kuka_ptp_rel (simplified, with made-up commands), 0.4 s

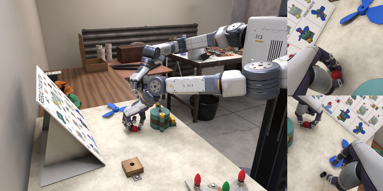R joints 57 64 -60 102 70 -55 24, 582 -295 80, -3 14 -99, 97 25 1, 14, tips 15 26 124, 15 67 126, 6 44 75, -10 40 66, -21 38 60. L joints 78 -2 -93 49 69 -45 24, 687 -117 16, 0 0 -100, -82 58 0, 16, tips 15 -29 124, 24 -58 125, 6 -62 125, -10 -40 59, -21 -40 54. Torso joints 662. Base. Camera 942 578 462, -36 -85 -38, -92 40 -2

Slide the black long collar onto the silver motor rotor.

R: GRIP(13.5)
L: GRIP(30.1)
L: SET_thumb({thumb_x -0.1, thumb_y 10.0, thumb_z 1.1})
L: SET_index({index_x 0.3, index_y -14.3, index_z 0.9})
L: SET_middle({middle_x 0.1, middle_y -9.4, middle_z 0.6})
L: SET_ring({ring_x 0.2, ring_y 0.2, ring_z 4.2})
L: SET_little({little_x -0.5, little_y 0.0, little_z 2.8})
